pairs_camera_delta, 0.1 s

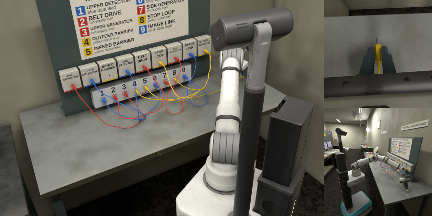R 475 -189 1893, 47 57 67, 50 45 -74, 13. Base. Camera 936, -6 -84 -54

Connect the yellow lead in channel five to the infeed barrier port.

position x=-6 y=-18 z=-43 rotation rx=-0.2 ry=-3.4 rz=-2.2 grip=-13 | base forward=+0 left=+0 turn_left=+0.0
